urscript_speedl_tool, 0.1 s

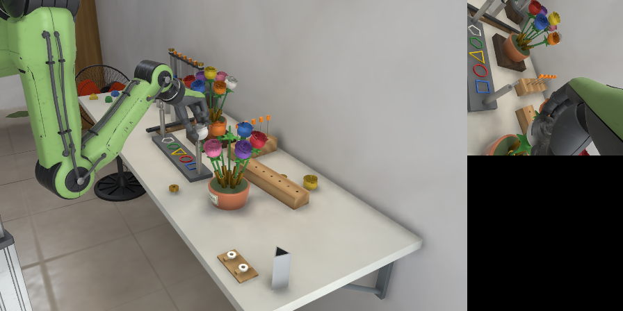R -84 434 1015, 36 93 -1, 33 -12 94, 35, tips 15 22 124, 23 72 126, 6 71 125, -10 43 56. Base. Camera 1492, 1 45 89, 100 -2 0

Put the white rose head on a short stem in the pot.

speedl(in_tool([-0.004, 0.000, 0.022, 0.00, -0.01, 0.04]), a=5)
rq_move(201)
set_thumb([0.000, 0.000, 0.000])
set_index([0.000, 0.000, 0.000])
set_middle([0.000, 0.000, 0.000])
set_ring([0.000, 0.000, 0.000])
set_base([0.000, 0.000, 0.00])
